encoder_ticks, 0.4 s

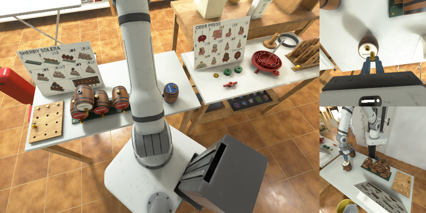R joints 46 35 109 1 24 -3, 447 -395 202, 15 -14 -98, 69 72 0, 14. Torso joints 600. Base. Head -55 61. Camera -39 96 833, 28 -40 -87, -82 -57 0
2568,2442,3292,2057,2325,2017,14,600,0,0,2048,1422,2741

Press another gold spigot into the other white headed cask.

2592,2446,3284,2065,2328,1992,0,600,0,0,2048,1422,2741
